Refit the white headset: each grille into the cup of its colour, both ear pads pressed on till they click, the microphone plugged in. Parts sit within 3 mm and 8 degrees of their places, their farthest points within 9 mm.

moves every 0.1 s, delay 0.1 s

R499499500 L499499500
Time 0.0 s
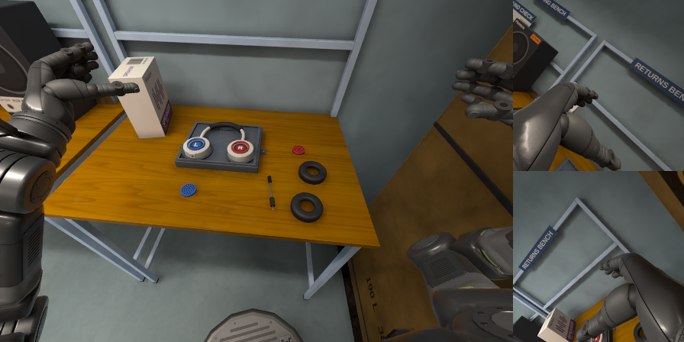C547 R577531318414505551551489586096t515488623i521606624m504606625r487607622l472604602e602608288 L439535344560501580576531443096t515512623i521394624m504394625r487393622l472396602e398609260

hold
R497498500500498501500
R493497500499495502500
R488495501499491504500
R484493501498488506500
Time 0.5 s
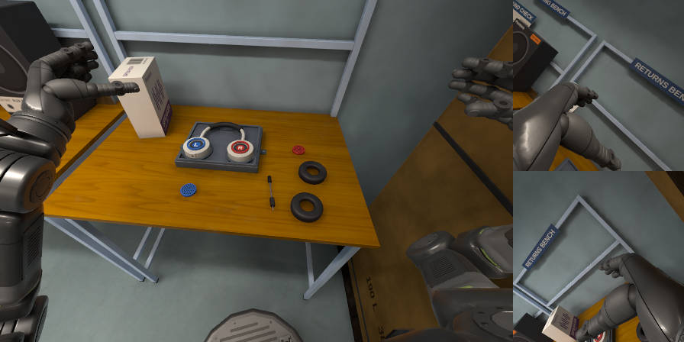C547 R575530318411503546546491589096t515488623i521606624m504606625r487607622l472604602e601608288 L439535344560501580576531443096t515512623i521394624m504394625r487393622l472396602e398609260

R480492501497485508500e497499504
R477490500496481509500e497499504
R474488499495477511500e496499505
R472485497493474514500e494498508
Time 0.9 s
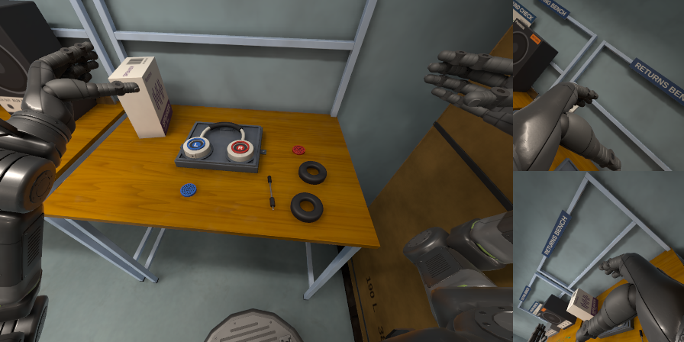C547 R567527318404495527527499596096t515488623i521606624m504606625r487607622l472604602e600608290 L439535344560501580576531443096t515512623i521394624m504394625r487393622l472396602e398609260

R471484495490471516500e493498509
R472482494487468517500e493497510
R473479493484465518500e492496511
R475477494480463518500e491495511
